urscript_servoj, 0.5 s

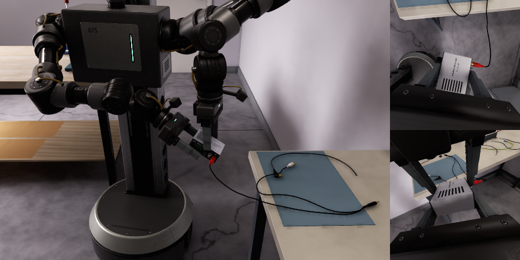R joints 70 -20 -85 76 -32 -24 -106, 422 373 108, 15 85 -51, 99 -13 7, 78. L joints -40 130 31 127 -60 9 58, 425 404 140, 7 6 -100, 99 -13 7, 69. Torso joints 665. Camera 1184 486 600, -86 -15 -49, -17 99 1
servoj([1.2178, -0.3411, -1.4824, 1.3285, -0.5654, -0.4203, -1.8487]) # right
rq_move(74) # right
servoj([-0.6902, 2.2764, 0.5402, 2.2201, -1.0534, 0.1629, 1.0101]) # left
rq_move(94) # left
set_torso([0.665])

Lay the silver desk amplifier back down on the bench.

servoj([1.2269, -0.3083, -1.4695, 1.3914, -0.5879, -0.4416, -1.8234]) # right
rq_move(52) # right
servoj([-0.6940, 2.2491, 0.5150, 2.1906, -1.0550, 0.1499, 0.9556]) # left
rq_move(117) # left
